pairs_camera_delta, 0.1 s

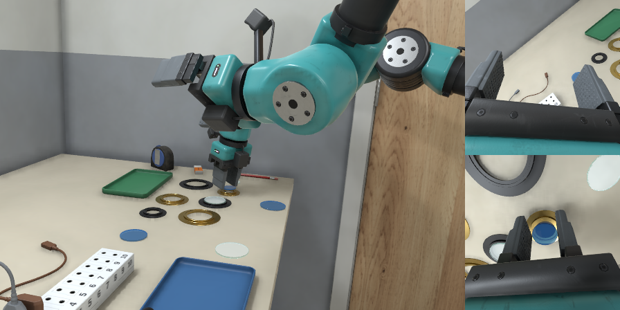R -18 65 1060, -18 92 35, 73 -11 67, 34. L -61 -83 582, -78 -6 62, 53 46 71, 94. Camera 333, 6 -97 -23

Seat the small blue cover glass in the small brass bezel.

R: position x=+0 y=+4 z=+1 rotation rx=-1.2 ry=+0.2 rz=-1.1 grip=-3 | L: position x=+0 y=+0 z=+0
